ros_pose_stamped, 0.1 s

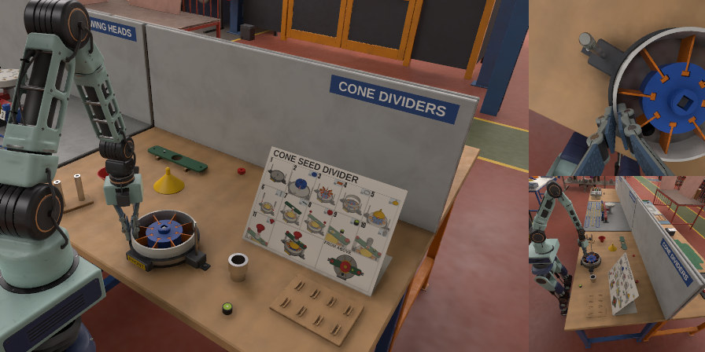R 347 115 909, 2 -1 -100, 70 -71 2, 6. Base. Camera -275 -724 1714, 72 46 -52, 56 -83 5
pose: {position: {x: 0.3466, y: 0.1146, z: 0.9094}, orientation: {x: 0.924, y: 0.381, z: 0.006, w: 0.010}}
gripper: {position: 0.0064}
base: {forward: 0.0000, left: 0.0000, turn_left: 0.000}

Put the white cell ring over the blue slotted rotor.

pose: {position: {x: 0.3466, y: 0.1146, z: 0.9082}, orientation: {x: 0.924, y: 0.381, z: 0.006, w: 0.011}}
gripper: {position: 0.0250}
base: {forward: 0.0001, left: 0.0000, turn_left: 0.000}
